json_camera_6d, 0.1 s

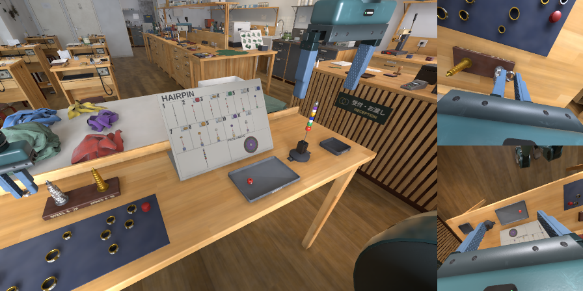R 195 -107 328, 0 81 59, -93 21 -29, 110. L -475 110 448, 0 81 59, -87 29 -40, 18. Base. Camera 476, 0 -81 -59
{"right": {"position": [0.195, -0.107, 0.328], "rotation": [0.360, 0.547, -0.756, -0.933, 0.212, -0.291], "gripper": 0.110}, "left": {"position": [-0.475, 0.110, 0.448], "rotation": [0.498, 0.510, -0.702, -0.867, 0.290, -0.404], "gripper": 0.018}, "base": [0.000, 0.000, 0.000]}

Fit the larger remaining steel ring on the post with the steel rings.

{"right": {"position": [0.195, -0.107, 0.328], "rotation": [0.361, 0.546, -0.756, -0.933, 0.211, -0.292], "gripper": 0.110}, "left": {"position": [-0.471, 0.085, 0.473], "rotation": [0.497, 0.513, -0.700, -0.867, 0.289, -0.405], "gripper": 0.009}, "base": [0.000, 0.000, 0.000]}
